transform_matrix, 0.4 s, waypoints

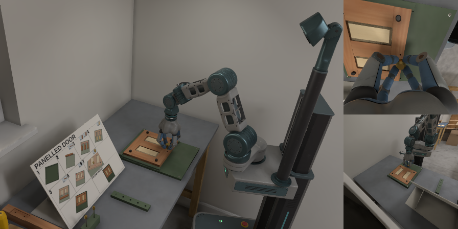R 461 -46 882, 0 0 -100, -57 82 0, 20, tips 0 -20 157, 20 0 157, 0 19 157, -19 0 157. Base. Camera 418 1279 1850, 3 -86 -51, -99 -9 10
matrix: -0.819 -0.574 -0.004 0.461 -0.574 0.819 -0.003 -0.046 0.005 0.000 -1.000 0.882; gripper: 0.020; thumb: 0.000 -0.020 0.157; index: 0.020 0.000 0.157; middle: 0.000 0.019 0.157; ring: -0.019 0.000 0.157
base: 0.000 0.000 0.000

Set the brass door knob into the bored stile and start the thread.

matrix: -0.700 -0.714 0.003 0.460 -0.714 0.700 0.001 -0.054 -0.003 -0.002 -1.000 0.867; gripper: 0.005; thumb: 0.000 -0.009 0.152; index: 0.001 -0.002 0.147; middle: 0.000 0.002 0.148; ring: -0.001 -0.002 0.148
